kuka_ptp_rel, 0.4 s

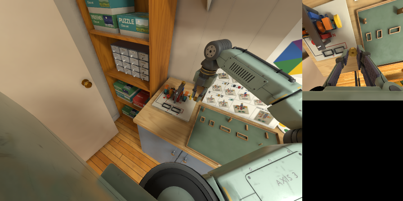R joints 49 104 -77 102 107 -100 -109, 706 36 172, 0 0 -100, -26 -97 0, 23. Torso joints 612. Base. Camera 225 42 562, 59 36 -72, 52 -85 0

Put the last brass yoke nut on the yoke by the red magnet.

PTP_REL {A1 -15.35, A2 -1.26, A3 -1.27, A4 -9.31, A5 -3.42, A6 -1.36, A7 -29.81}
GRIP(12.8)
